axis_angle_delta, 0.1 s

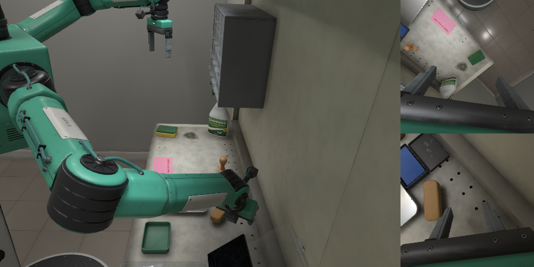R 492 -597 74, 48 19 -86, 38 -93 1, 54. L 591 -1 429, 0 0 -100, 0 100 0, 110. Camera -52 -1043 716, 57 68 -47, 78 -62 4

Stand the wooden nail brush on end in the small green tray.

right position: -0.1 0.1 0.0; rotation: 0.15 0.11 -0.98 0.3
left position: 0.0 0.0 0.0; rotation: -0.68 -0.73 -0.09 0.1
